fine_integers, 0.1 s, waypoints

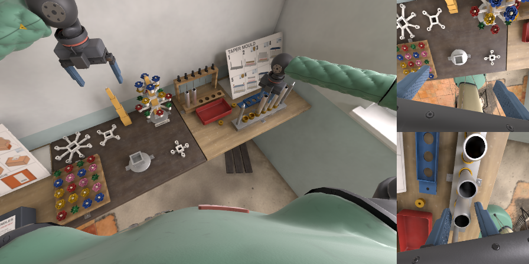R 706 -431 169, 0 1 -100, -72 -69 -1, 40. L 588 251 464, 0 0 -100, 0 -100 0, 110. Base. Camera 132 -9 840, 52 -6 -85, -12 -99 0
70550,-43115,16942,-28839,12276,-2,4010,58788,25073,46434,31407,9,-38,11000,0,0,0

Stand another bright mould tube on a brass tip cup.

70550,-43115,20942,-28885,12320,-65,4010,58733,25062,46469,31399,9,-20,11000,-2,-1,-4
